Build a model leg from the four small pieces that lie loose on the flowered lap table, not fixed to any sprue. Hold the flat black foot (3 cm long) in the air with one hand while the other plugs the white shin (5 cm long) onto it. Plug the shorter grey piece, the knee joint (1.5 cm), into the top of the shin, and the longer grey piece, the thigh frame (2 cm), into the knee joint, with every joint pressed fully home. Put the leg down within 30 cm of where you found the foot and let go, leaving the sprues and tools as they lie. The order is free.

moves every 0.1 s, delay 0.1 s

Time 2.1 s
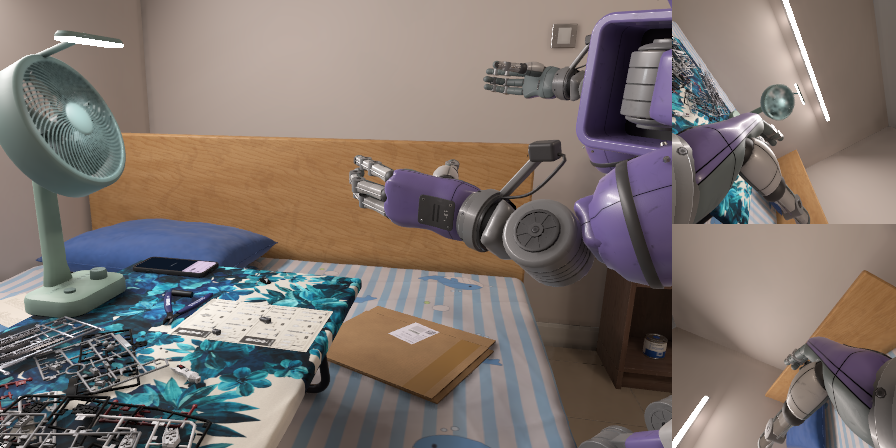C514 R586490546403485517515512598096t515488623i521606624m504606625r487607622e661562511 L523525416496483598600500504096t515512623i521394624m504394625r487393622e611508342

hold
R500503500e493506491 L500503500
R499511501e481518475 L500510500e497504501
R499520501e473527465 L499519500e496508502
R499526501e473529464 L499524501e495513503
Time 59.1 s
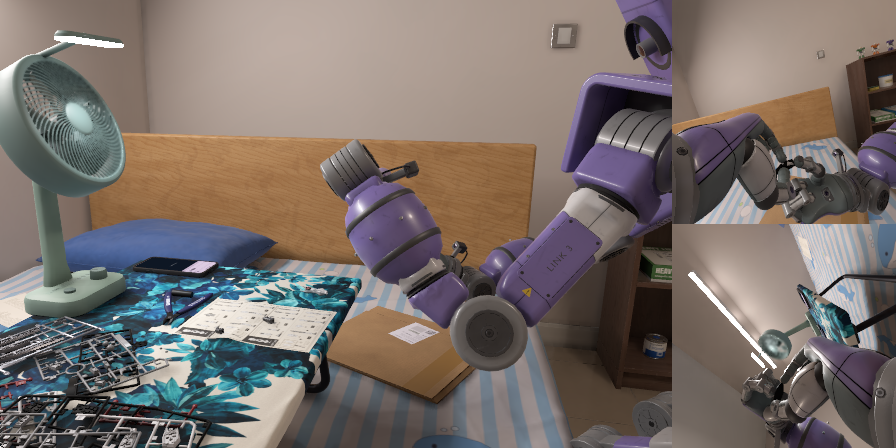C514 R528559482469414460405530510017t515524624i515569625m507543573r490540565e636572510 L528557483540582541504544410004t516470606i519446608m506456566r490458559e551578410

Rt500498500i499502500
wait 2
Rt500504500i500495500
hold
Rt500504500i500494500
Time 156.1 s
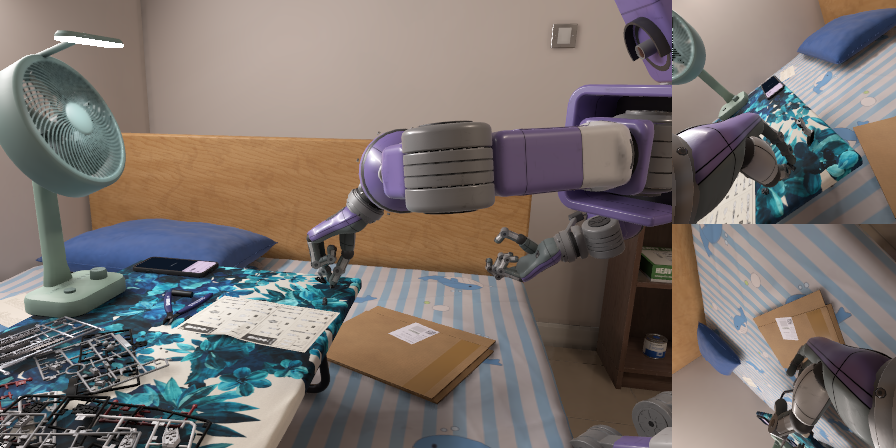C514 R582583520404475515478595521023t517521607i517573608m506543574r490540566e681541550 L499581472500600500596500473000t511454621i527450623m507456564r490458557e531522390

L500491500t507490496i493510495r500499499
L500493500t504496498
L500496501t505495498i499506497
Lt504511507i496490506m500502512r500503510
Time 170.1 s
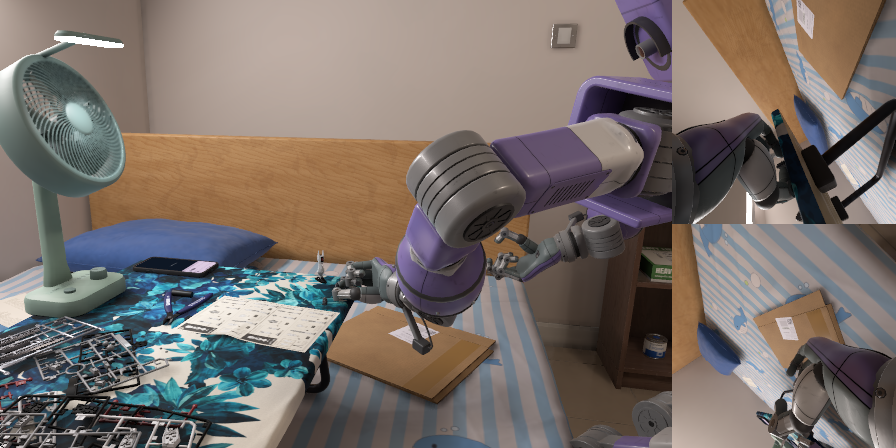C514 R582583520404475515478595521023t517521607i517573608m506543574r490540566e681541550 L500587472403514522478502402008t517470606i518437608m506457571r490460563e534527384

Lm500500502
hold
hold
L500494500
L501487500
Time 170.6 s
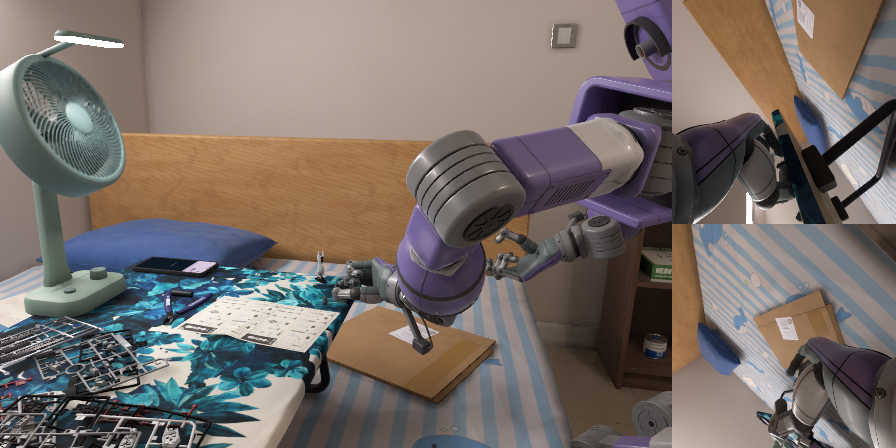C514 R582583520404475515478595521023t517521607i517573608m506543574r490540566e681541550 L500587472403514522478502402008t517470606i518436608m506457574r490460566e534527384

L502481499
L502478499
L502478500
L501482500
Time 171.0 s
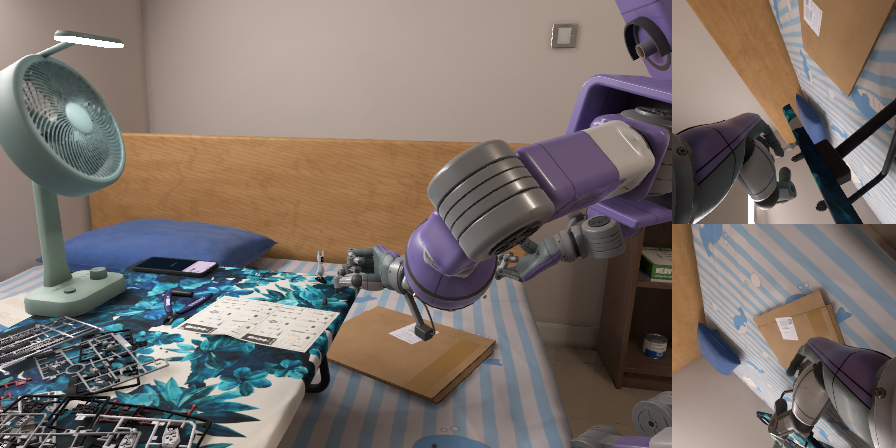C514 R582583520404475515478595521023t517521607i517573608m506543574r490540566e681541550 L500580472403514522478502402008t517470606i518436608m506457574r490460566e539529376

L500490500
hold
hold
hold
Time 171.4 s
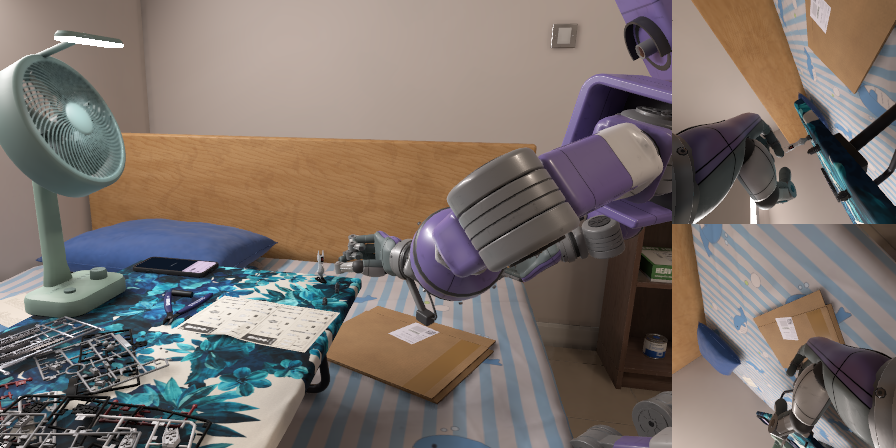C514 R582583520404475515478595521023t517521607i517573608m506543574r490540566e681541550 L501575472403514522478502402008t517470606i518436608m506457574r490460566e542530373

Lt500501501i499499502
Lt501507508i498491511
Lt501519517i497475517
Lt499533517i497466514
Lt500531510i500472506
Lt498523501i501485499
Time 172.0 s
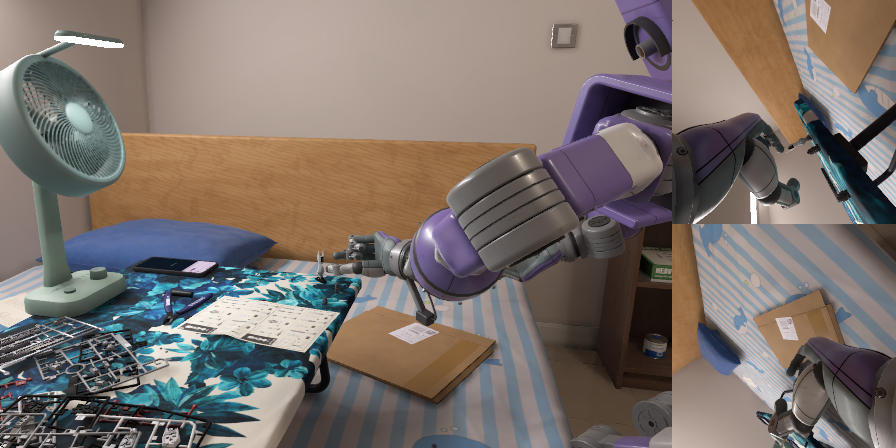C514 R582583520404475515478595521023t517521607i517573608m506543574r490540566e681541550 L501575472403514522478502402038t518487623i514412625m506457574r490460566e542530373

Lt498512497i501493498
hold
hold
Lt499502500
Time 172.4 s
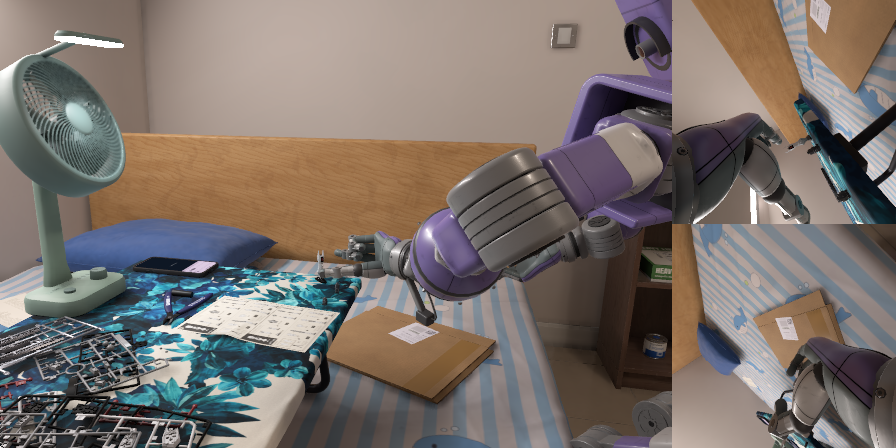C514 R582583520404475515478595521023t517521607i517573608m506543574r490540566e681541550 L501575472403514522478502402069t516511623i515398625m506457574r490460566e542530373

L501499500500500497500t500489502i500506501
L501496500500499492500t500483502i500512501
L502493499499497487500t500484501i500512500
L503491499498497483500t500489500i500507499
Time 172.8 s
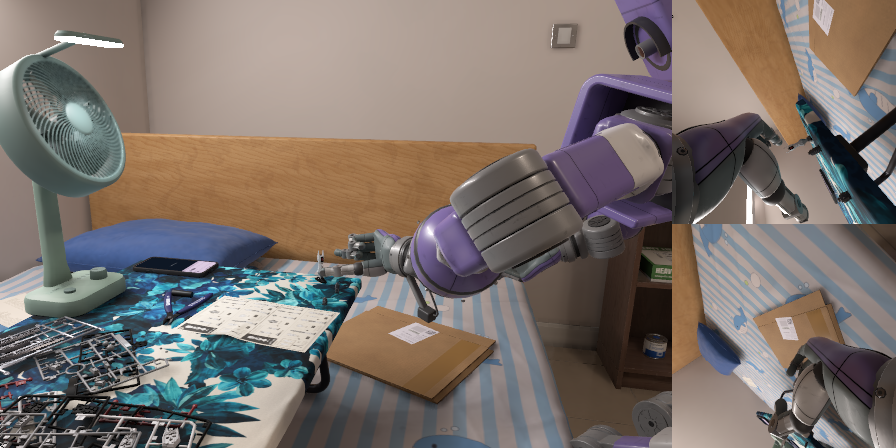C514 R582583520404475515478595521023t517521607i517573608m506543574r490540566e681541550 L501574472404519521479504402059t515503625i515403626m506457574r490460566e543530371

L504489499498496478500t500489500i500507499
L504487499498495474500t500486500i500511500
L504487499498495472500t500487500i500512500
L503488499498495471500t500490500i500512500
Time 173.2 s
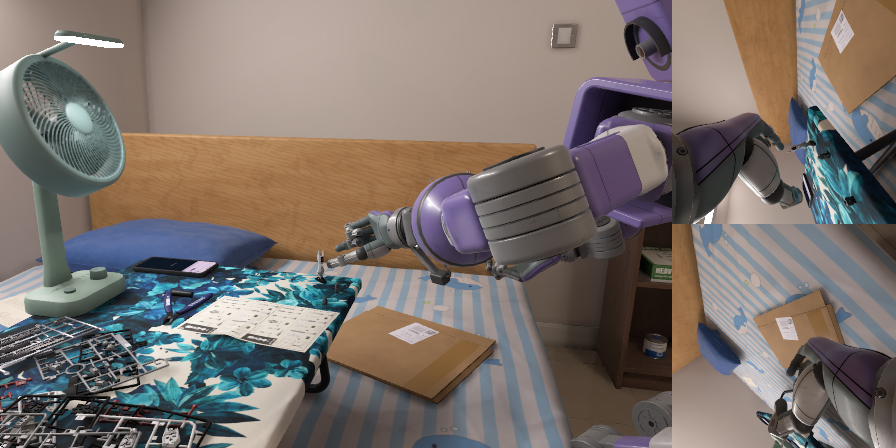C514 R582583520404475515478595521023t517521607i517573608m506543574r490540566e681541550 L502571471414548515486506401037t515488625i515415625m506457574r490460566e546527369

L501490500498494470500t500492500i500512500
L498496501498494469500t500492500i500512500
L495501501498494468500t500501500i500503500
L493504501498494467500t500495499i500506499m500500499r500500499
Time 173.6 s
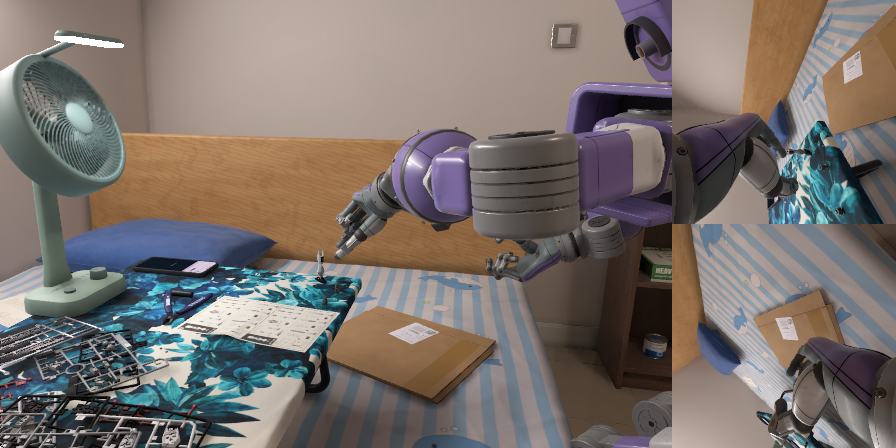C514 R582583520404475515478595521023t517521607i517573608m506543574r490540566e681541550 L504568471440580507497507400018t515476625i515430625m506457574r490460566e543523371

L493505502498494468500t500497500i500503500m500500501r500500501
L493505502498495471500t500495500i500504500
L494508502499496476500t500501500i500499500m500500501r500500501
L496514501499497483500t500495499i500505499m500500499r500500499
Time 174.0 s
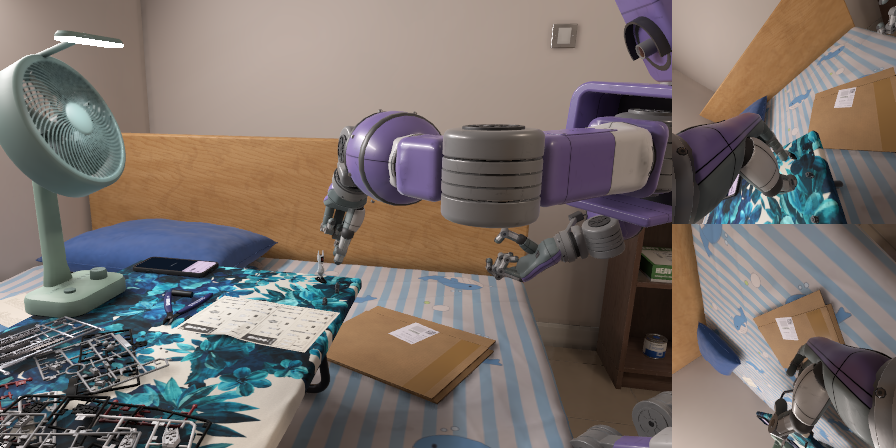C514 R582583520404475515478595521023t517521607i517573608m506543574r490540566e681541550 L502570471477597502507503400013t515473624i515434625m506457574r490460566e538522378

L497518500499498489500t500499500i500501500m500499500r500500499
L498518500t500494499i500505499m500500499r500500498
L500513500500499499500t500494499i500505499m500500497r500500497
L501506499t500499500i499500500m500500501r500500501
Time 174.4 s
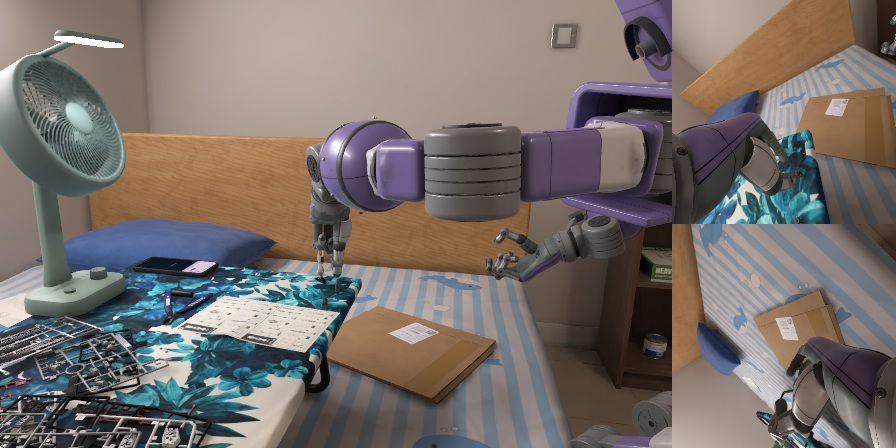C514 R582583520404475515478595521023t517521607i517573608m506543574r490540566e681541550 L501577472500600500511500401009t515470624i515436625m506456574r490460565e535522382

Lt500503501i500497501m500500501
hold
hold
L500506500500503500500
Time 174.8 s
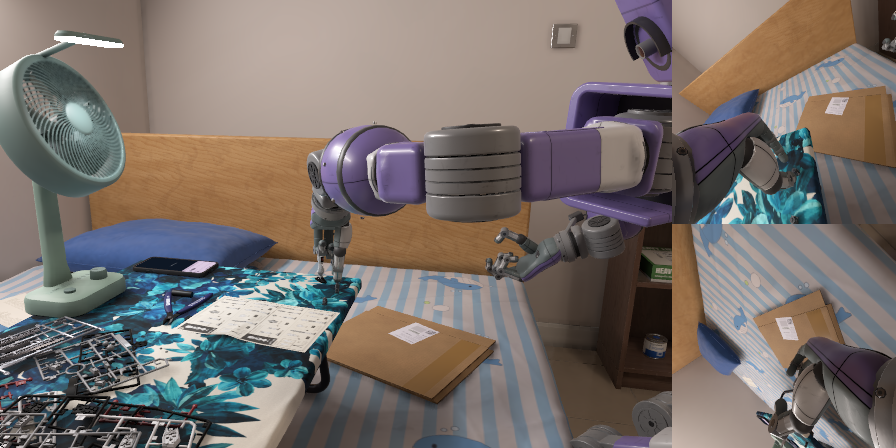C514 R582583520404475515478595521023t517521607i517573608m506543574r490540566e681541550 L501579471500600500512500401008t515470624i515436625m506457574r490460566e535522382

L501511500500506500500
L501513500500505500500
L500511500
L500508500
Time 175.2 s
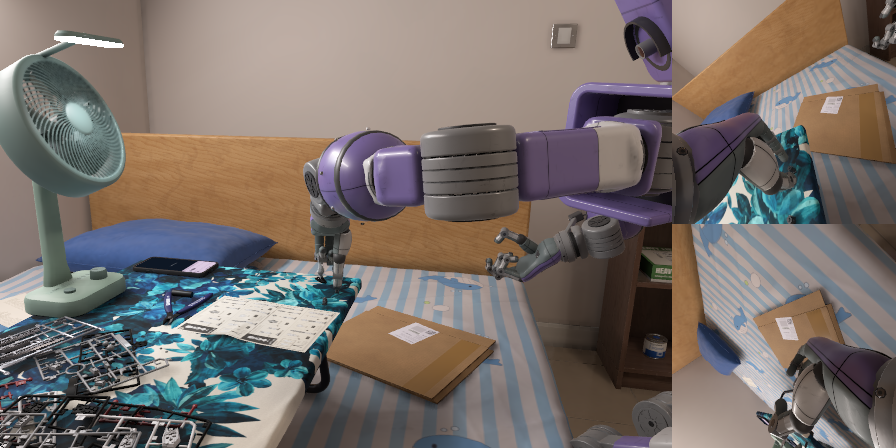C514 R582583520404475515478595521023t517521607i517573608m506543574r490540566e681541550 L502582471500600500506500400009t515470625i516436625m506457574r490460566e534522383

L500505500
hold
L500501500
hold
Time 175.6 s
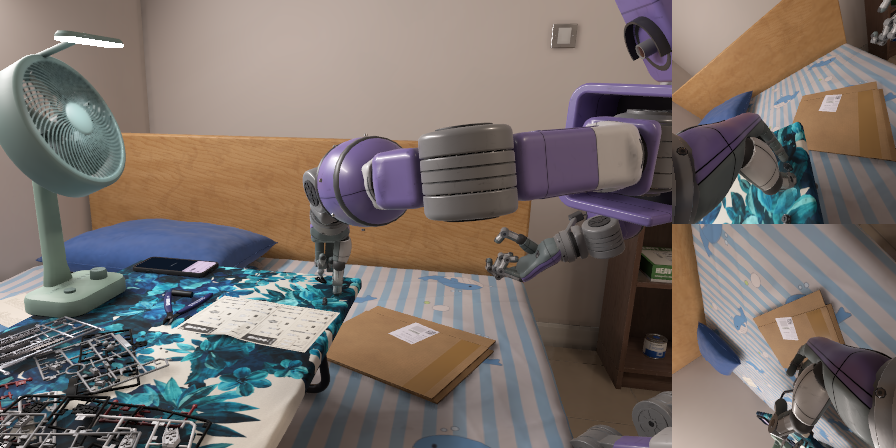C514 R582583520404475515478595521023t517521607i517573608m506543574r490540566e681541550 L501585471500600500506500400009t515470625i516436625m506457574r490460566e534522383

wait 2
Lt500494500i500504500
hold
Lt500494500i500505500
Lt500495500i500505500
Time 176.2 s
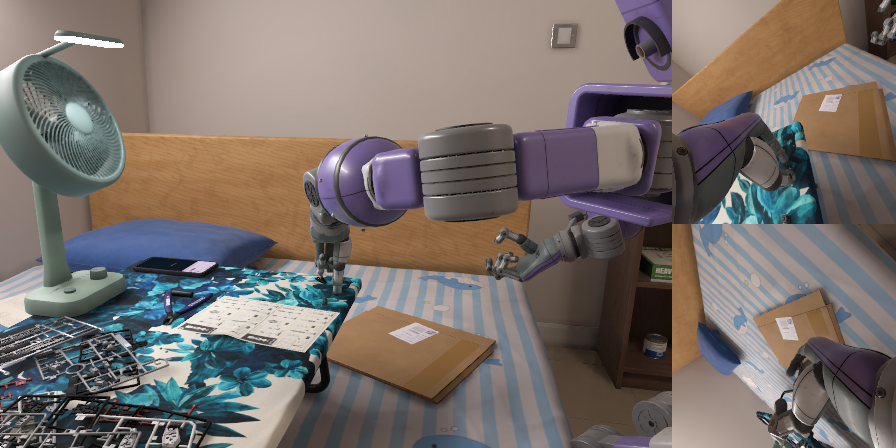C514 R582583520404475515478595521023t517521607i517573608m506543574r490540566e681541550 L502585471500600500506500400003t515466625i516439625m506457574r490460566e534522383

Lt500495500i501505500
Lt500495500i501505500
Lt500499499i500502499
Lt500495498i500505498m500500499r500500499
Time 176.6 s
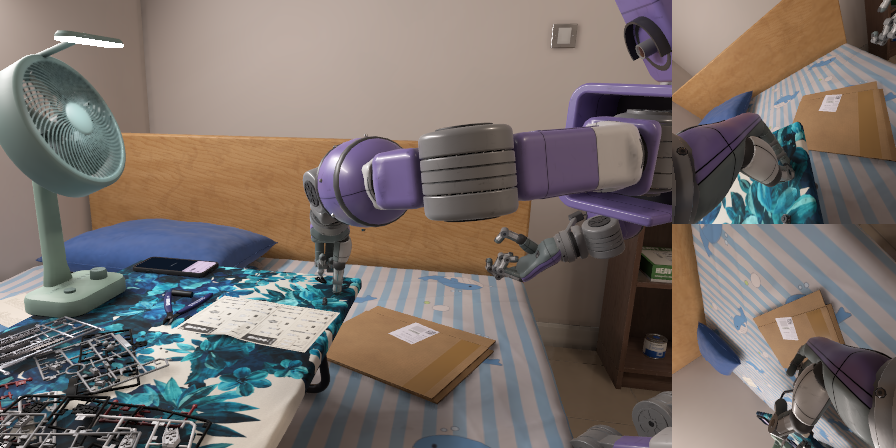C514 R582583520404475515478595521023t517521607i517573608m506543574r490540566e681541550 L502585471500600500506500400000t515462625i516442626m506457574r490460566e534522383

Lt500491496i501509496m500500497r500500497
hold
Lt501491497m500500497r500500497
Li501507498m500500497r500500497
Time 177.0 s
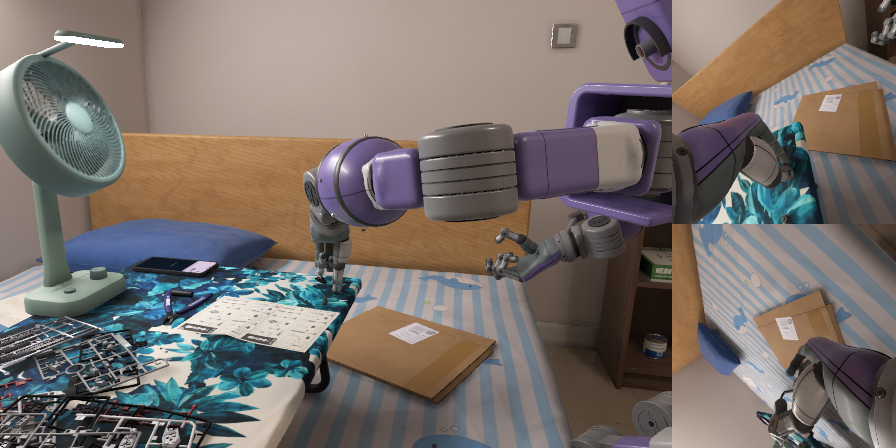C514 R582583520404475515478595521023t517521607i517573608m506543574r490540566e681541550 L502585471500600500506500400000t515462624i516444625m507456571r490460564e534522383

Lm500500497
Lm500500497r500500497
hold
L500499500t501492498i501508497m500500497r500499497
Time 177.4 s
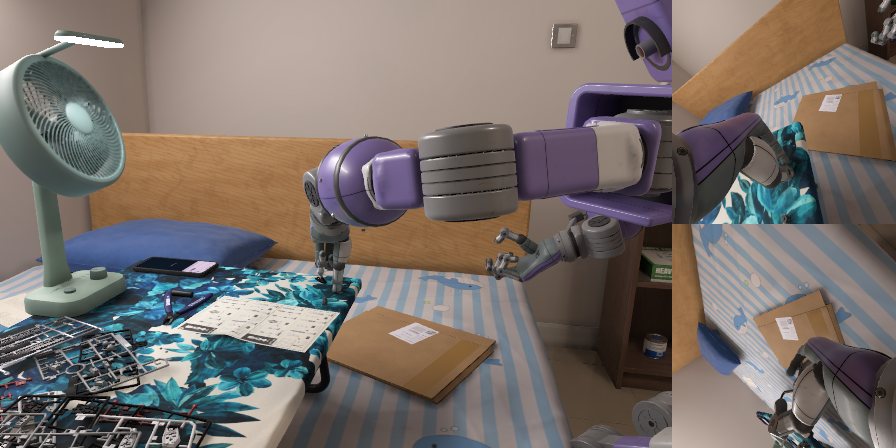C514 R582583520404475515478595521023t517521607i517573608m506543574r490540566e681541550 L502585471500600500506500400000t515461624i516443625m507456568r490459560e534522383

L500498500
L500493500
L500487500500499500500m500500497r500499498
L500486498500493500500
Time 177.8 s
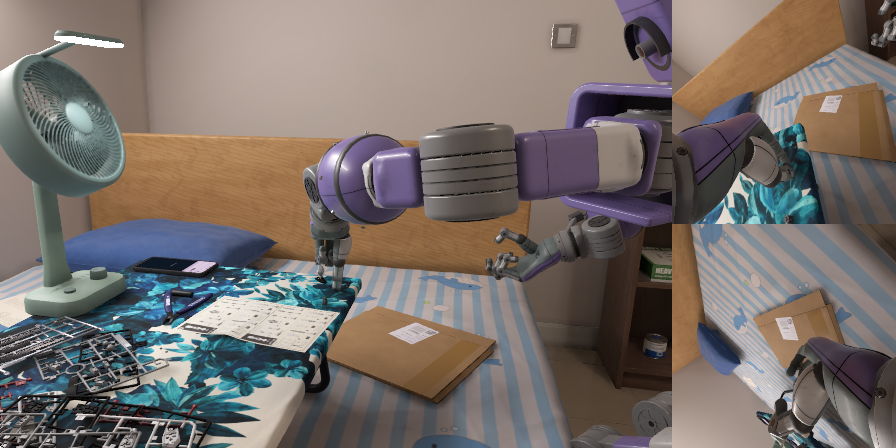C514 R582583520404475515478595521023t517521607i517573608m506543574r490540566e681541550 L501583471500600500506500400000t515461624i516443625m507456566r490459558e534522383

L499488495500483500500
L499491492500475500500
L499491490500469499500
L499491489500464499500
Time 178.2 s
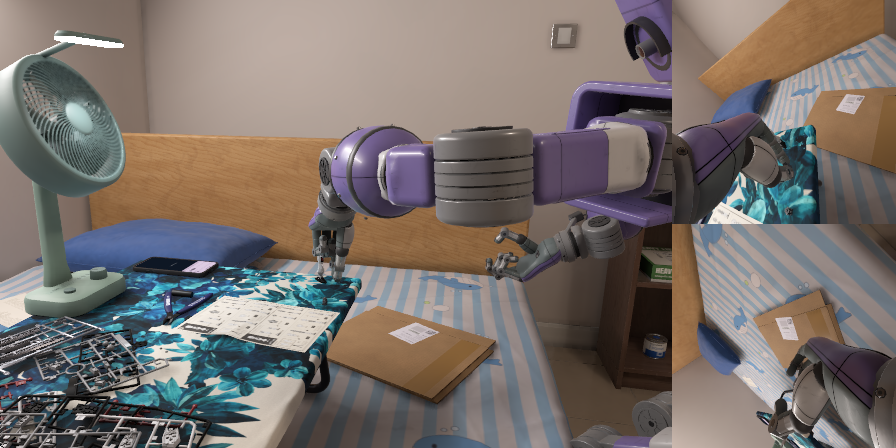C514 R582583520404475515478595521023t517521607i517573608m506543574r490540566e681541550 L501578469500600500533500406000t515461624i516443625m507456563r490458556e537522379

L498492489500462500500
L497493489500459500500
L497495490500459500500
L497498491500460500500
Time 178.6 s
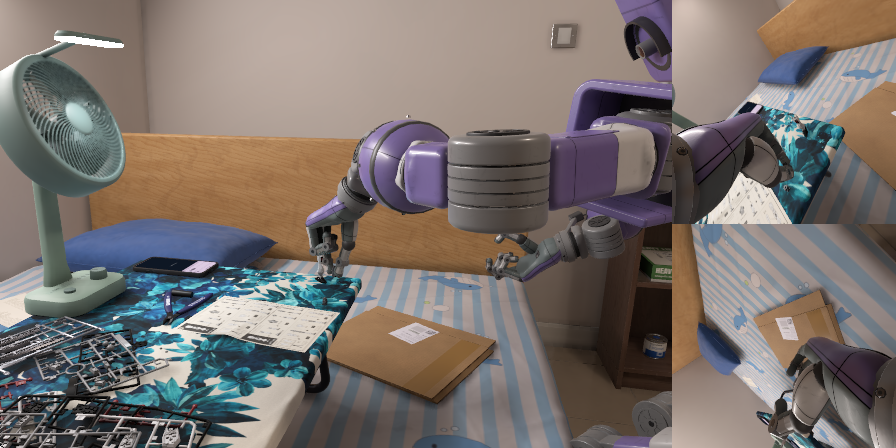C514 R582583520404475515478595521023t517521607i517573608m506543574r490540566e681541550 L500575464500600500579500439000t515461624i516443625m507456563r490458556e540523375

L496499492500460500500
L496501492499460500500
L496504493499460500500
L496506495499462500500
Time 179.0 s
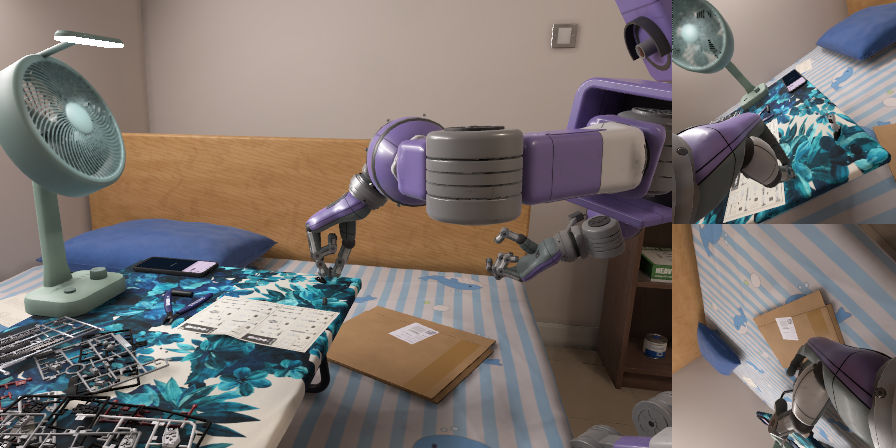C514 R582583520404475515478595521023t517521607i517573608m506543574r490540566e681541550 L499574460500600500600500493000t515461624i516443625m507456563r490458556e535522381

L496506496499466500500t502492497m500499499r500499499
L497506496499472499500
L497507497500479500500
L498508498500485500500
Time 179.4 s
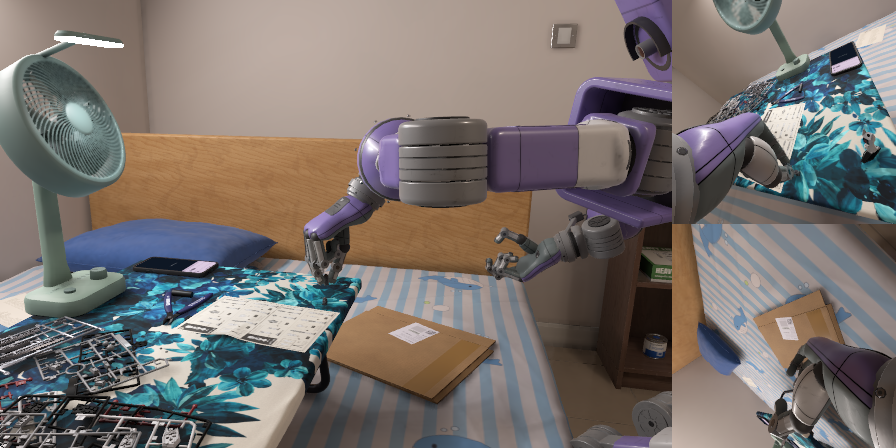C514 R582583520404475515478595521023t517521607i517573608m506543574r490540566e681541550 L497577458500600500592500538000t516461624i516443625m507455563r490457556e530521392

L499509499
L500507500
L500504500
hold
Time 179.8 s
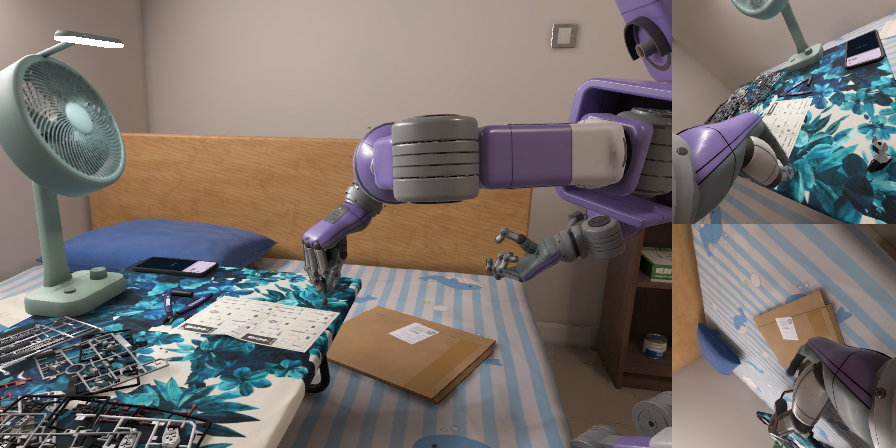C514 R582583520404475515478595521023t517521607i517573608m506543574r490540566e681541550 L497580458500600500588500547000t516461624i516443625m507455562r490457555e528521396

hold
hold
L500501500499491500500
L501501501499482501500
L501501502499476501500
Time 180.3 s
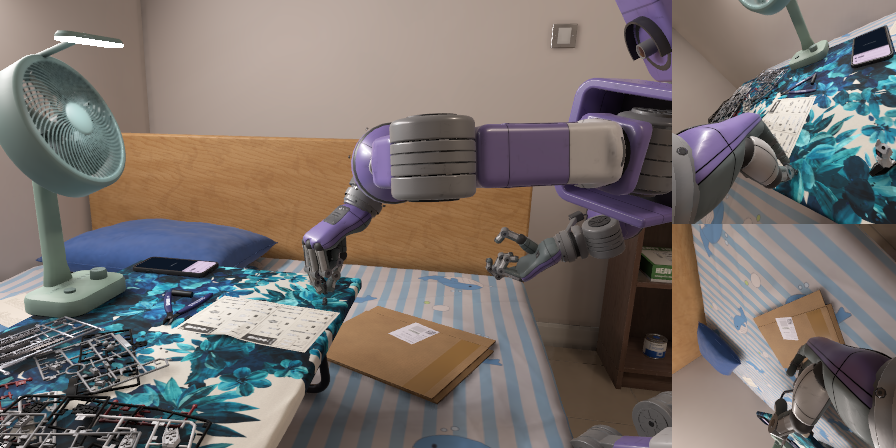C514 R582583520404475515478595521023t517521607i517573608m506543574r490540566e681541550 L497580458500600499584500554000t516461624i516443625m507455562r490457555e528520397

L500500501498472501500
L500500500498471501500
L500501501498471501500
L500501501498474501500e496493524
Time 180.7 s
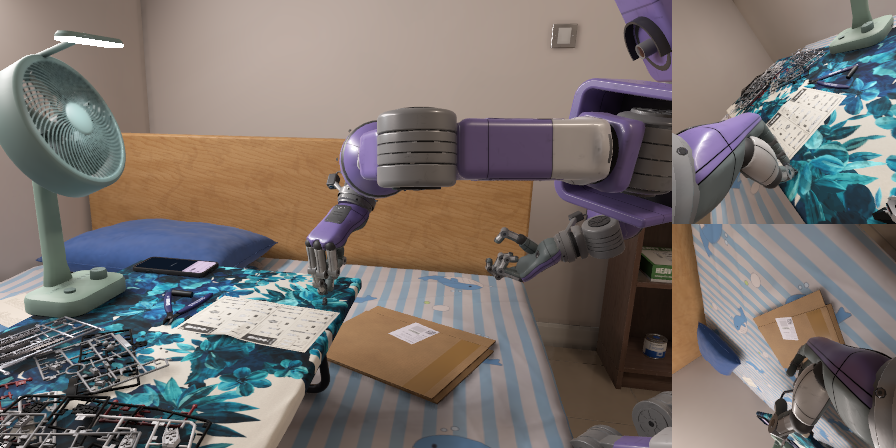C514 R582583520404475515478595521023t517521607i517573608m506543574r490540566e681541550 L497581458499600497556503583000t516461624i516443625m507455562r490457555e525519407

L500500501499479501500
L500500500500488501500e499491511
L500502499
hold
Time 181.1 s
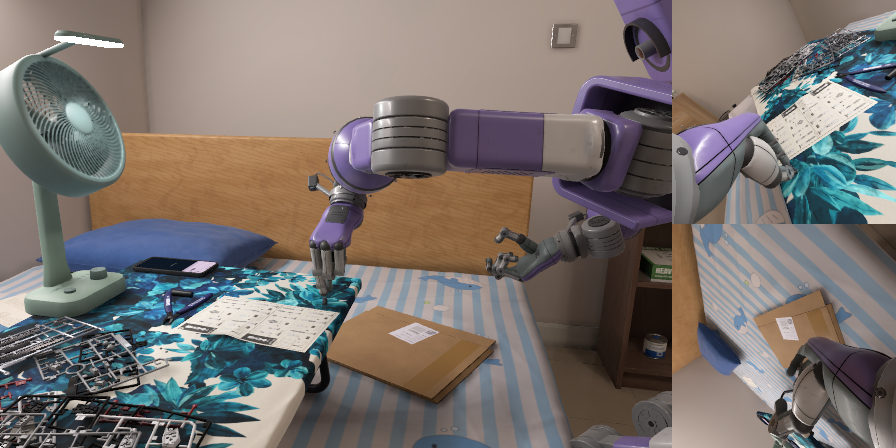C514 R582582521404475515478595521023t517521607i517573608m506543574r490540566e681541550 L497581458499600495533505594000t516461624i516443625m507455562r490457555e524516415

L500502500
hold
hold
hold
L500501500e500494502
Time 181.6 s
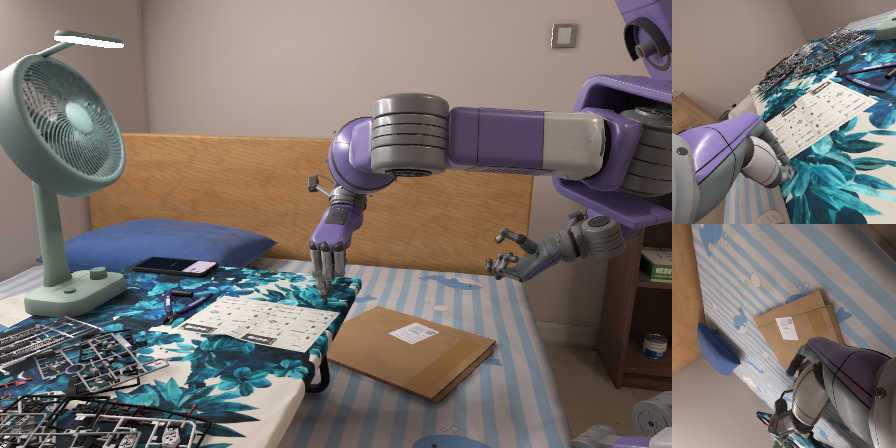C514 R582583520404475515478595521023t517521607i517573608m506543574r490540566e681541550 L497581458499600496533505594000t516461624i516443625m507455562r490457555e524516415

hold
L500501500500499500500
L500502500
Le500495502
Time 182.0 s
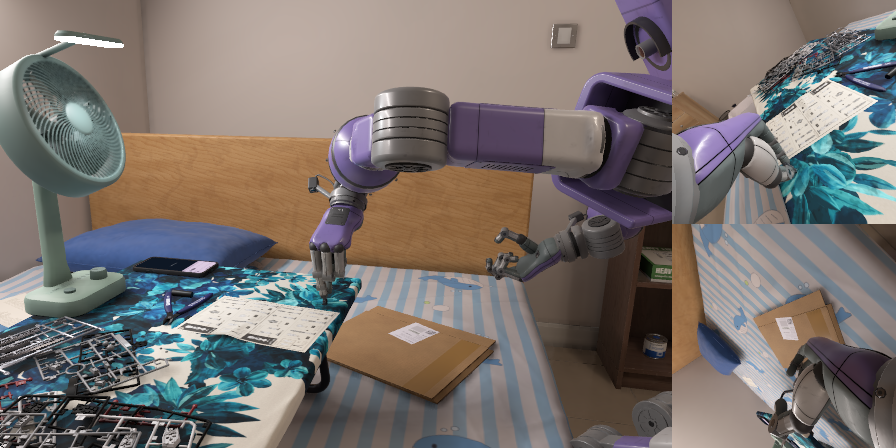C514 R582583520404475515478595521023t517521607i517573608m506543574r490540566e681541550 L497582458499600495533505594000t516461624i516443625m507455562r490457555e524514416

L500501500
L500502500
hold
L500502500
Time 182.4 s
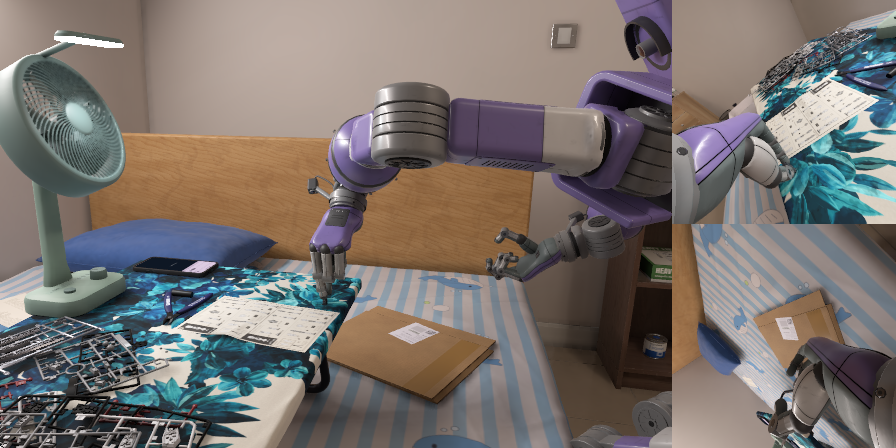C514 R582583520404475515478595521023t517521607i517573608m506543574r490540566e681541550 L497582458499600495532505595000t516461624i516443625m507455562r490457555e524513416

hold
hold
L500503500t502490497i502510497
hold
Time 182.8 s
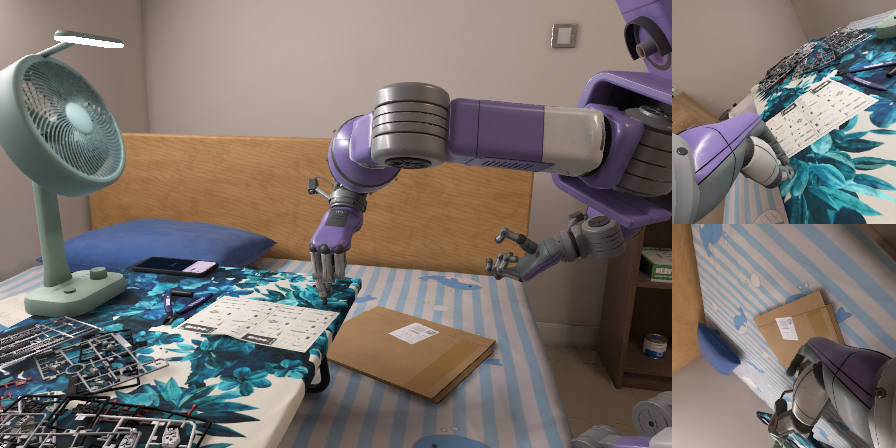C514 R582583520404475515478595521023t517521607i517573608m506543574r490540566e681541550 L497582458499600495532505595000t516461624i516443625m507455562r490457555e524513417

L500503500
L500504500t501490497i501511496
hold
L500504500
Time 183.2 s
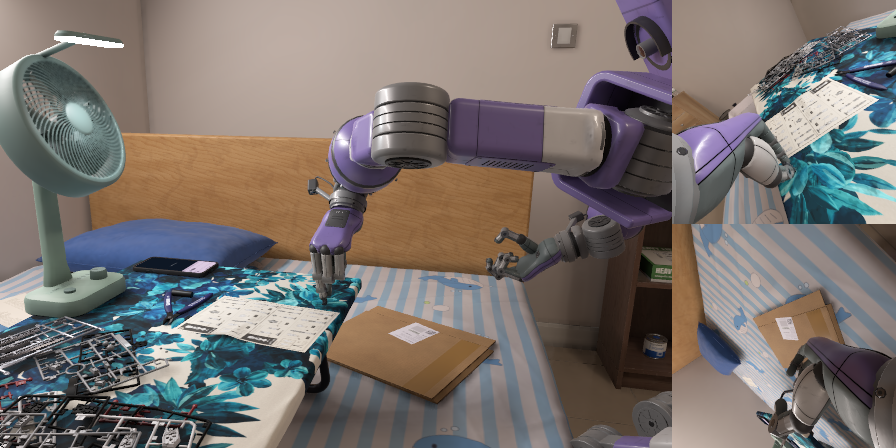C514 R582583520404475515478595521023t517521607i517573608m506543574r490540566e681541550 L497583458499600496532505595000t516461624i516443625m507455562r490457555e524513417

L500503500
hold
hold
Lt502485494i503515494
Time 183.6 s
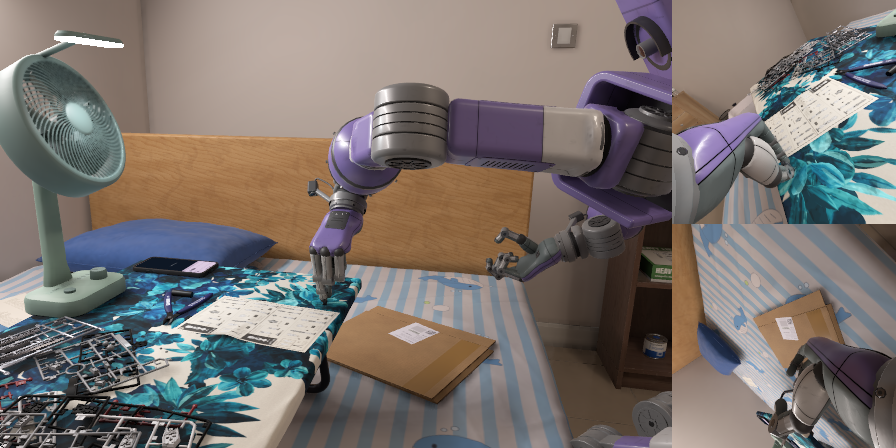C514 R582583520404475515478595521023t517521607i517573608m506543574r490540566e681541550 L497583458499600496532505595000t516461624i516444625m507455562r490457555e524513417

Lt502483493i503517493
hold
hold
hold
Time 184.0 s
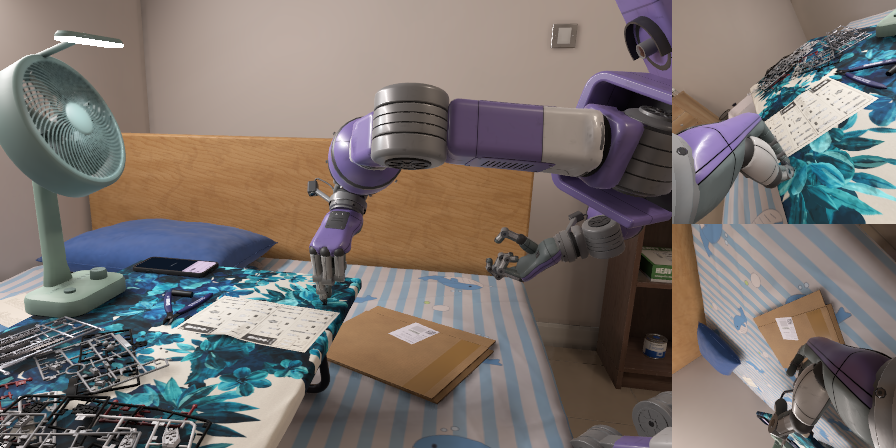C514 R582583520404475515478595521023t517521607i517573608m506543574r490540566e681541550 L497583458499600496532505595000t516460624i516444625m507455562r490457555e524513417

L500503500
L500504500
hold
L500504500
hold
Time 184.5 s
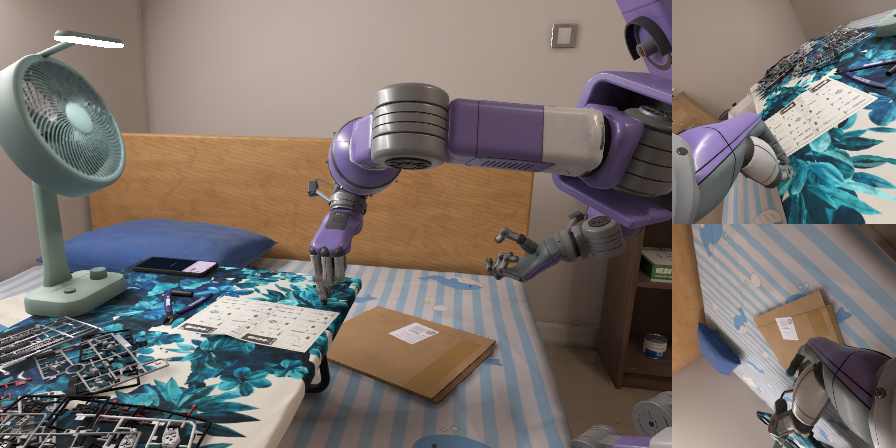C514 R582583520404475515478595521023t517521607i517573608m506543574r490540566e681541550 L497584458499600496532505595000t516460624i516444625m507455562r490457555e524513417

hold
L500504500
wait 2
L500503500
L500501500
hold
L500501500
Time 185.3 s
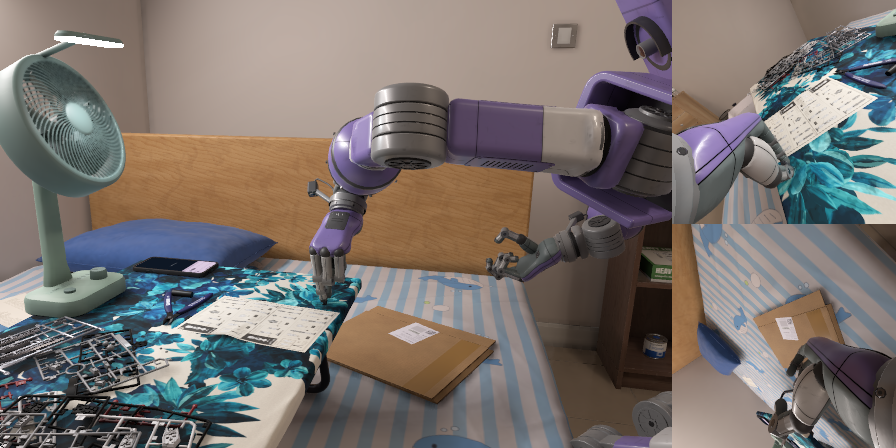C514 R582583520404475515478595521023t517521607i517573608m506543574r490540566e681541550 L497584458499600495532505595000t516460624i516444625m507455562r490457555e524513417

hold
hold
Lt501488496i502514495
L500501500t501496499i501505499
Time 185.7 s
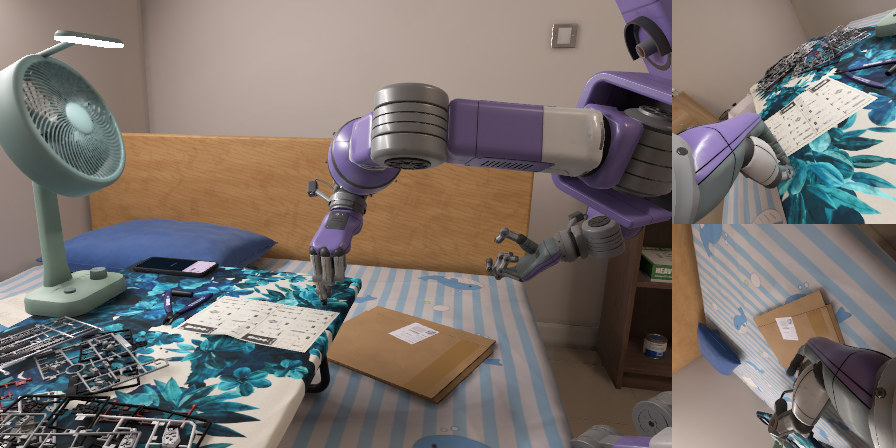C514 R582583520404475515478595521023t517521607i517573608m506543574r490540566e681541550 L497584459499600495532505595000t516460624i516444625m507455562r490457555e524513417

Lt500501500i500499500
Lt500501500i500499500
Lt500502500i500498500
L500500500t500502500i499498500
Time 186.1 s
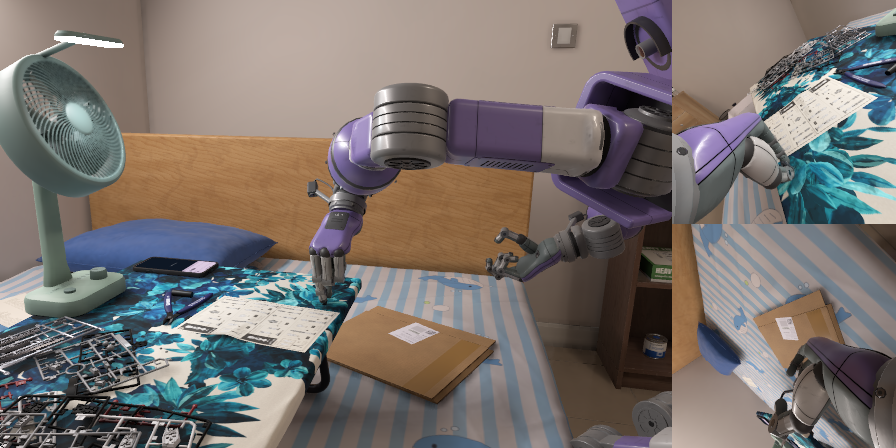C514 R582583520404475515478595521023t517521607i517573608m506543574r490540566e681541550 L497584459499600495532505595000t516463624i516442625m507455562r490457555e524513417

Lt500506500i499495500m500500502r500501502
Lt500506500i499495500r500501505
Lm500500505r500501505
Lt500503500m499501508r500501505
